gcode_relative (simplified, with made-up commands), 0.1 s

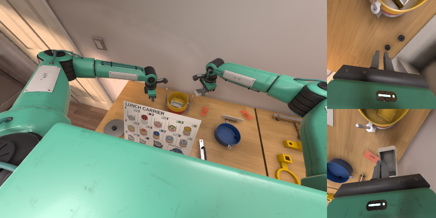R 673 -124 166, 0 0 -100, 87 50 0, 2. L 565 207 132, -1 0 -100, -93 -37 0, 13. Base. Camera 125 18 739, 52 13 -84, 25 -97 0

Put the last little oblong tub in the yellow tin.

T1 G91 G1 X-1.5 Y10.5 Z4.2 A-0.1 B0.1 C3.7 S0.3
T2 G91 G1 X0.0 Y0.4 Z-0.1
